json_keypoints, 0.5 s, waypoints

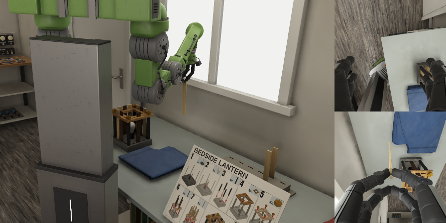R 560 -211 412, 14 21 -97, -84 54 -1, 0, tips 18 -5 146, 18 9 146, -18 6 146, -18 -4 146. L 470 422 341, 0 -1 -100, 75 -66 0, 126, tips 18 74 147, 18 -74 147, -18 -74 147, -18 74 147. Base. Camera -1037 -604 826, 90 26 -34, 29 -95 4
{"right": {"points": [543.0, -236.4, 528.4, 568.2, -216.8, 412.3, 551.4, -206.0, 412.2], "thumb": [18.4, -5.4, 145.8], "index": [18.4, 8.9, 145.9], "middle": [-18.4, 5.7, 145.6], "ring": [-18.4, -3.7, 145.7]}, "left": {"points": [470.2, 422.3, 461.1, 524.8, 373.6, 341.2, 414.9, 469.8, 341.0], "thumb": [18.4, 74.0, 146.6], "index": [18.4, -74.1, 146.5], "middle": [-18.4, -74.1, 146.5], "ring": [-18.4, 74.1, 146.5]}, "base": [0.0, 0.0, 0.000]}

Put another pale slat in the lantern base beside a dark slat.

{"right": {"points": [506.6, -38.0, 528.4, 530.5, -17.7, 412.1, 513.6, -6.9, 412.3], "thumb": [18.4, 19.5, 130.2], "index": [18.4, -27.2, 122.1], "middle": [-18.4, -27.7, 122.2], "ring": [-18.4, 30.5, 120.7]}, "left": {"points": [469.9, 423.0, 461.0, 524.6, 374.1, 341.2, 414.7, 470.3, 340.8]}}
